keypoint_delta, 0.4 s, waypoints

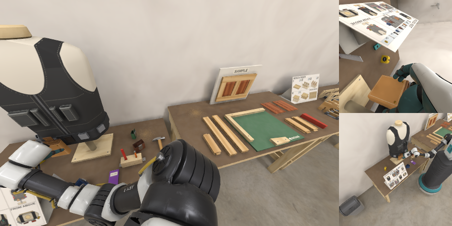R -579 511 308, -12 71 69, -96 10 -27, 72, tips 15 4 125, 24 90 125, 6 91 125, -10 40 66, -21 39 59. Base. Head -75 39. Camera 802, 1 63 77, 100 -1 0

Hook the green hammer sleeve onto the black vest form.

R573554525491531464521506498t501514500i500492501m500492500r500500498l500500498 B500500500
